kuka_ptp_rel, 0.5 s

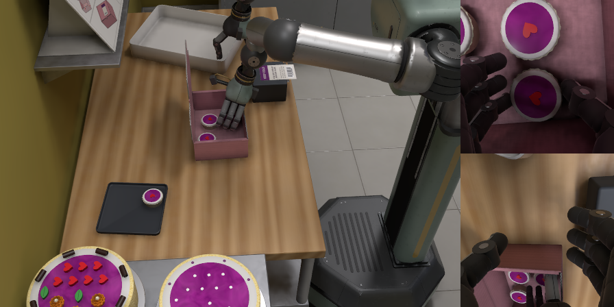R joints 114 49 -120 117 -68 -1 -24, 513 -257 951, 18 0 -98, -98 0 -18, 59, tips 0 -39 145, 23 37 146, 0 37 147, -23 38 146. L joints 98 -12 -120 83 -66 -8 -96, 536 -82 847, 34 8 -94, -19 -97 -15, 53, tips 0 33 145, 23 -37 147, 0 -38 147, -23 -31 148. Torso joints 735. Base. Camera 569 1154 1992, -2 -69 -73, -100 5 -2

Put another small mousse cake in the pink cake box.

R: PTP_REL {A1 -0.01, A2 -0.05, A3 0.01, A4 -0.06, A5 0.00, A6 0.03, A7 0.00}
R: GRIP(59.8)
L: PTP_REL {A1 -0.02, A2 0.03, A3 0.01, A4 -0.02, A5 0.01, A6 0.00, A7 -0.05}
L: GRIP(60.5)
L: SET_thumb({thumb_x 0.0, thumb_y 9.0, thumb_z 0.3})
L: SET_ring({ring_x 0.0, ring_y -7.4, ring_z 0.3})
